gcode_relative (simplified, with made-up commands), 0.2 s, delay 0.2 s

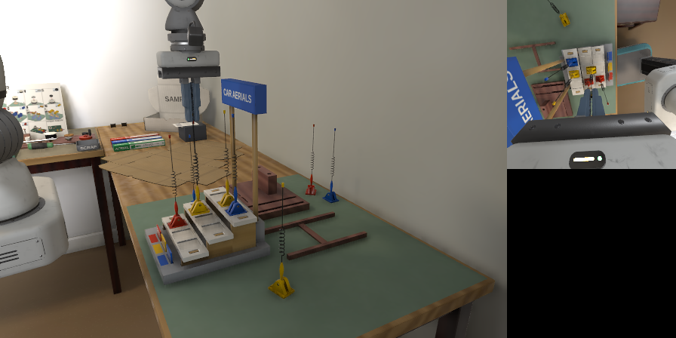R 424 -206 304, -1 0 -100, -99 13 1, 3. Base. Camera 159 -866 431, 50 80 -33, 85 -53 -1

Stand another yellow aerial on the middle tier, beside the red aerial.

G91 G1 X2.2 Y0.8 Z-3.4 A0.0 B0.0 C0.0 S0.0
